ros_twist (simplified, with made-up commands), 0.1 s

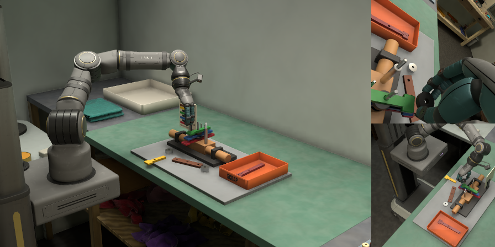R 471 -74 143, -1 0 -100, -46 -89 1, 18, tips 12 23 104, 20 53 106, 6 54 105. Base. Camera -522 -1301 711, 59 73 -34, 78 -63 -1

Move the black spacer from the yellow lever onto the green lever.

twist: {linear: {x: 0.083, y: -0.012, z: -0.009}, angular: {x: -0.01, y: 0.01, z: -0.30}}
gripper: {position: 0.003}
thumb: {thumb_x: 0.000, thumb_y: 0.000, thumb_z: 0.000}
index: {index_x: 0.000, index_y: 0.000, index_z: 0.000}
middle: {middle_x: 0.000, middle_y: 0.000, middle_z: 0.000}
cmd_vel: {linear: {x: 0.000, y: 0.000}, angular: {z: 0.00}}
